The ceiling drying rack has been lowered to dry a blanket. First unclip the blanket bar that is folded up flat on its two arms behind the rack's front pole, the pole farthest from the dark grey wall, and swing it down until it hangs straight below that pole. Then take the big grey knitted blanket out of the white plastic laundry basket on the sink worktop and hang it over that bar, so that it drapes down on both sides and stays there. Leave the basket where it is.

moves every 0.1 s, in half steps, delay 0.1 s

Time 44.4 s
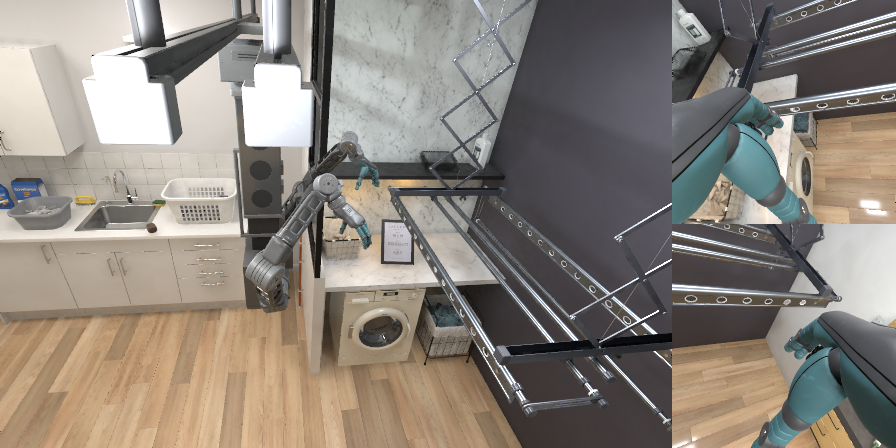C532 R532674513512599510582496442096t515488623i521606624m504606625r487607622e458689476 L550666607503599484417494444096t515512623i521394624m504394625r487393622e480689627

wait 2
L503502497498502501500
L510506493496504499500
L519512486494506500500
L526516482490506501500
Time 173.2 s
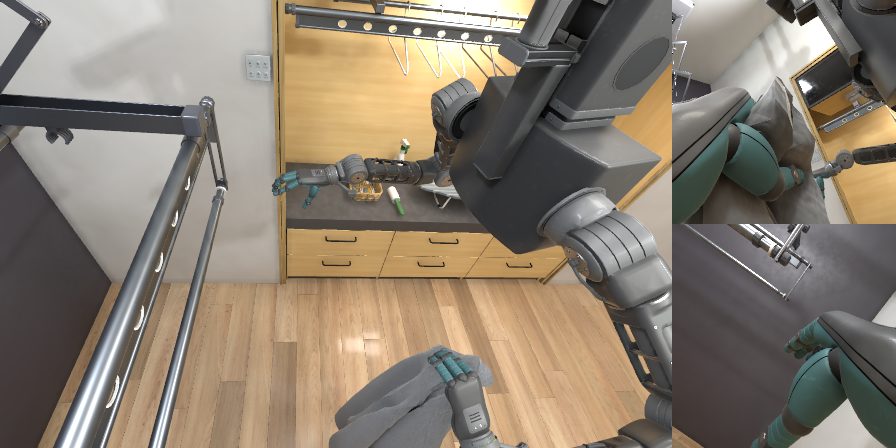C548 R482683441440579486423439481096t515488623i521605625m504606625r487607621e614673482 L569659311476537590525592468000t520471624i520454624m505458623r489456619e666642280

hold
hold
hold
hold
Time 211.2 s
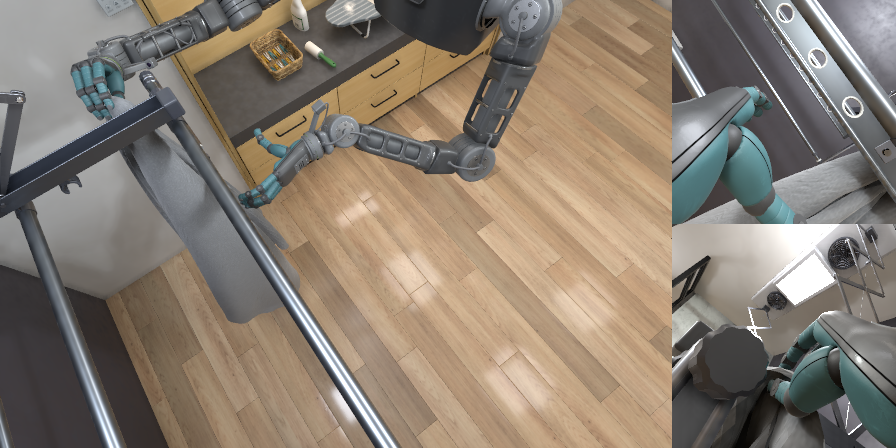C566 R385630369536517408506401484000t523543621i520563623m504545625r489542619e421667480 L434672363401500510510500599096t515536606i521370607m504369608r487369605e565714387

hold
hold
hold
hold
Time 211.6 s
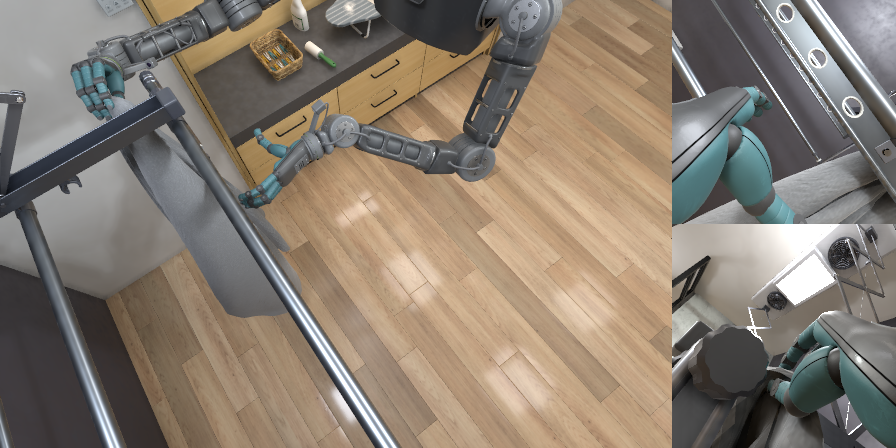C566 R385630369536517408506401484000t523543621i520563623m504545625r489542619e421667480 L434672363401500510510500599096t515536606i521370607m504369608r487369605e565714387

hold
hold
hold
hold
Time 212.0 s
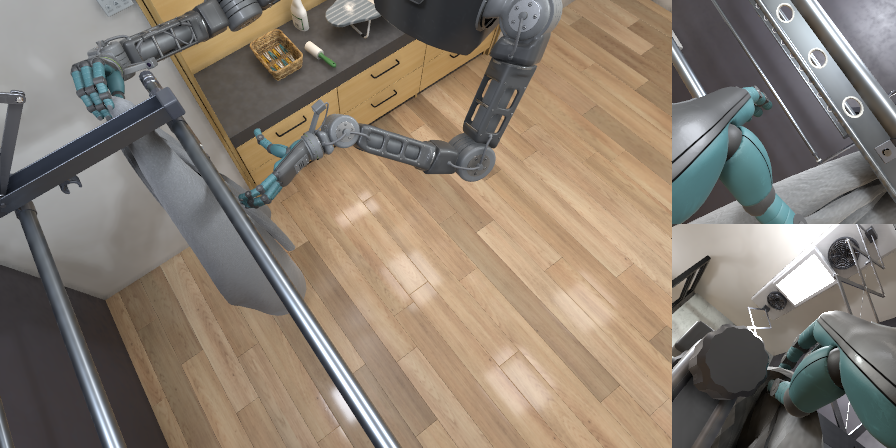C566 R386630369536517408506401484000t523543621i520563623m504545625r489542619e421667480 L434672363401500510510500599096t515536606i521370607m504369608r487369605e565714387

hold
hold
hold
hold
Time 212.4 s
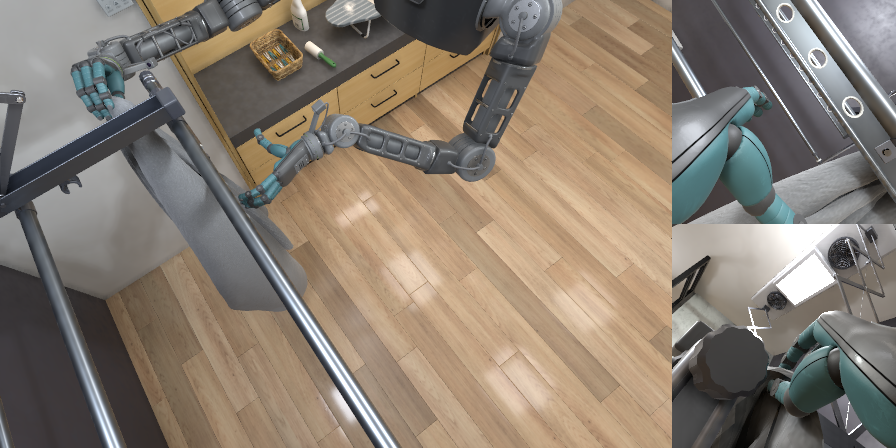C566 R386630369536517408506401484000t523543621i520563623m504545625r489542619e421667480 L434672363401500510510500599096t515536606i521370607m504369608r487369605e565714387

hold
hold
hold
hold
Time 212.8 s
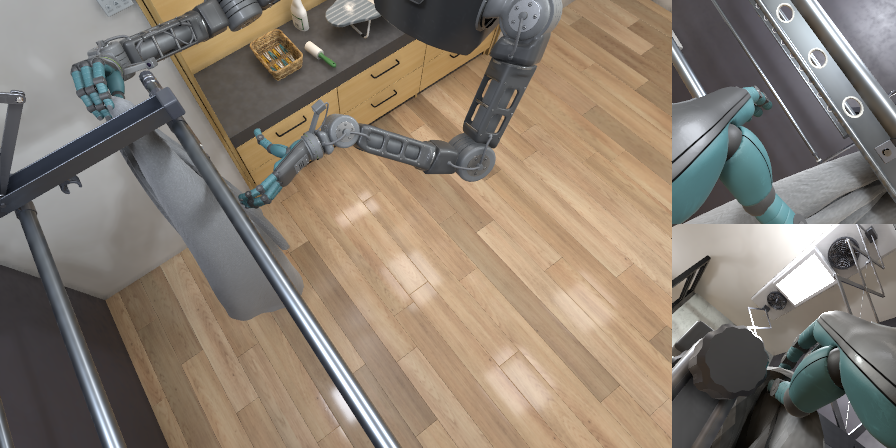C566 R385630369536517408506401484000t523543621i520563623m504545625r489542619e421667480 L434672363401500510510500599096t515536606i521370607m504369608r487369605e565714387

hold
hold
hold
hold
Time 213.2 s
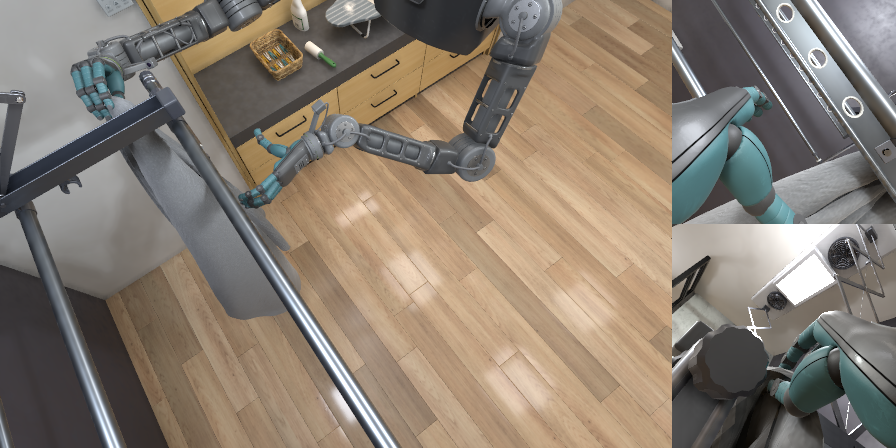C566 R385630369536517408506401484000t523543621i520563623m504545625r489542619e421667480 L434672363401500510510500599096t515536606i521370607m504369608r487369605e565714387

hold
L476498498
L450496495500502500500
L420492494500506500500e438470495
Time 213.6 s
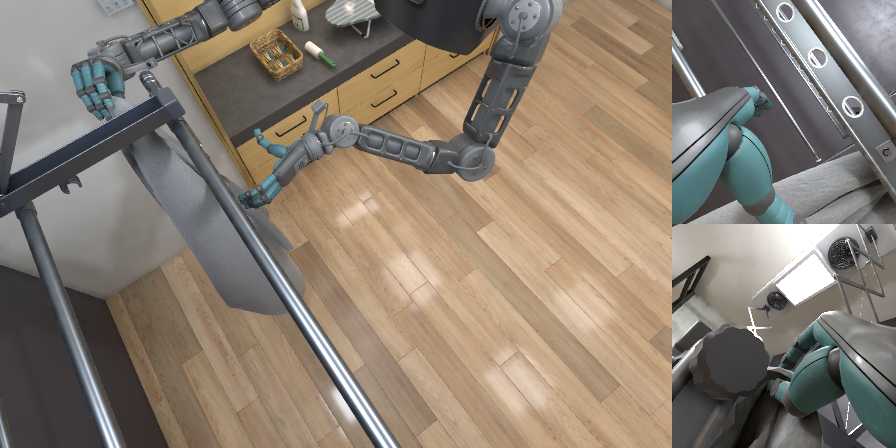C566 R386630369536517408506401484000t523543621i520563623m504545625r489542619e421667480 L434672363401500510510500599096t515536606i521370607m504369608r487369605e564714387

L400494492500508500500e424458495
L391494495500508502500e416452503
L392496501502508500500e417448510
L399496506502508500500e424440505
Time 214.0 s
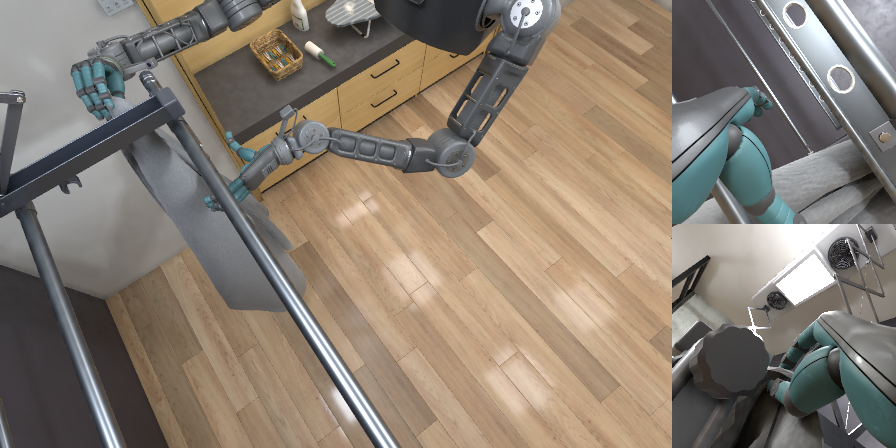C566 R386630369536517408506401484000t523543621i520563623m504545625r489542619e421667480 L415671362401500515515500599096t515536606i521370607m504369608r487369605e549707387

L405496509500506500500e429434498
L412496513500504500500e433430500
L416498516500504500500e435428509
L417496520500504500500e433422521
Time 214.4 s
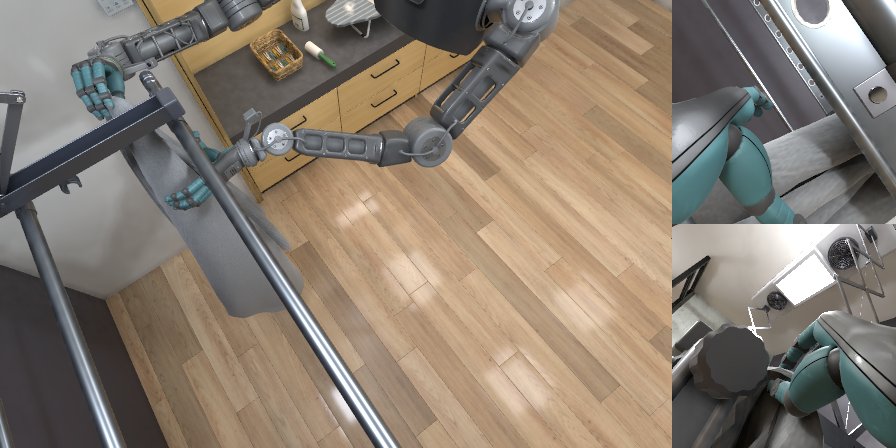C566 R386630369536517408506401484000t523543621i520563623m504545625r489542619e421667480 L397671364402500520520500598096t515536606i521370607m504369608r487369605e534694387

L422498519e432420531
L434498515500502500500e441426536
L454500510500502498500e455442535
L475498504e475468524
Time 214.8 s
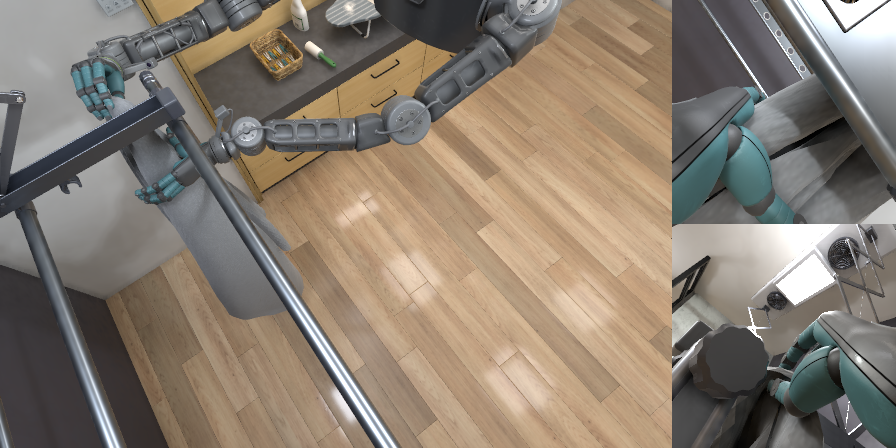C566 R385630369536517408506401484000t523543621i520563623m504545625r489542619e421667480 L380670368403499522522500597096t515536606i521370607m504369608r487369605e521678393

L489498502e490486510
L496500497500500500500t500501500e498496502
Lt500496505i500506505m500505505r500506505
hold
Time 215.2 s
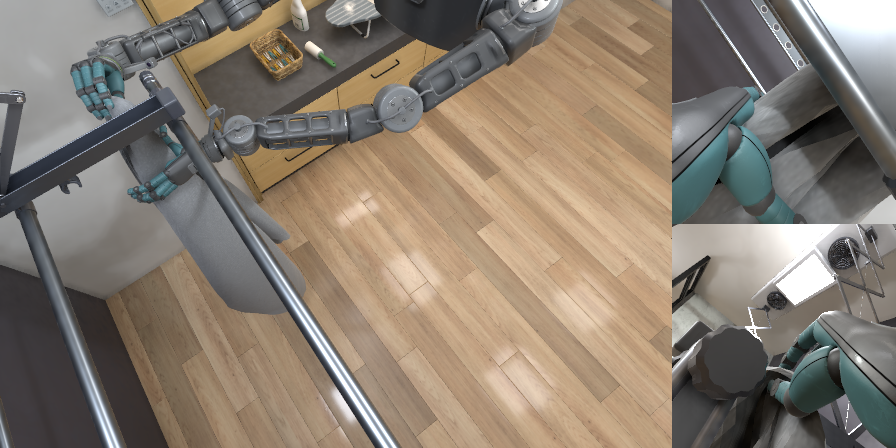C566 R385630369536517408506401484000t522543621i520563623m504545625r489542619e421666480 L377671369403500523523500597096t515536606i521370607m504369608r487369605e518674396

L498496500i500506505m500505505r500506505
Lt500497503i500505504m500506504r500505504
Lt500497502i500505504m500506504r500505504
Lt500496502i500505504m500506504r500505504
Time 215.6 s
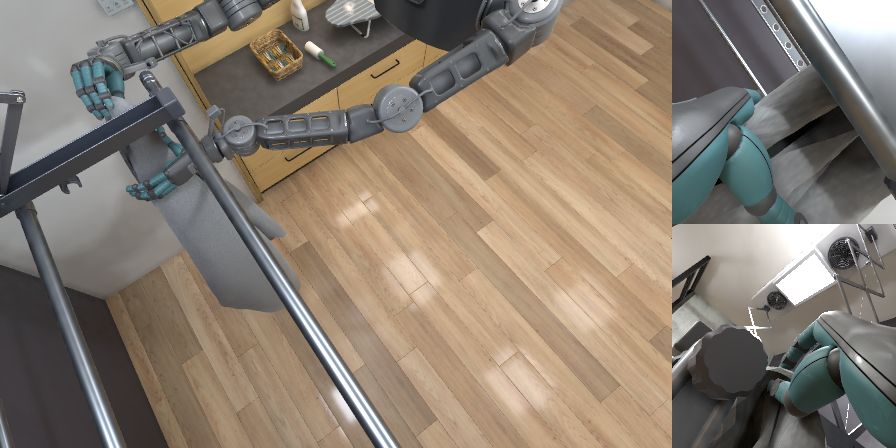C566 R385630369536517408506401484000t522543621i520563623m504545625r489542619e421666480 L377671369403500523523500597096t515532611i521377613m504376614r487376611e518674396

Lt500496502i500506504m500505504r500505504
Li500506504m500505504r500506504
Lt500497502i500506504m500505504r500506504
Li500505503m500506503r500506504
